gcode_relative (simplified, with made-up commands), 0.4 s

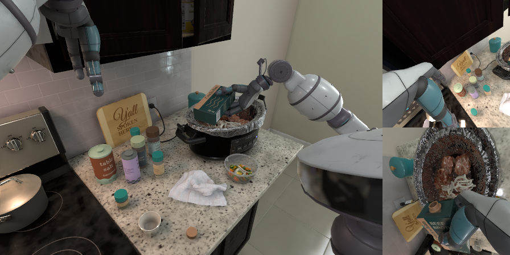R 771 -254 261, 48 87 -10, 9 -17 -98, 51, tips 20 23 153, 30 93 155, 6 94 155. L 657 224 467, 0 0 -100, -100 0 0, 119, tips 21 14 152, 30 -130 154, 6 -130 154. Camera 136 278 620, 73 -45 -51, -52 -85 0

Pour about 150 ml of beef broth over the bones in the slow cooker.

T1 G91 G1 X0.0 Y0.1 Z-3.5 A1.4 B1.0 C0.0 S35.9
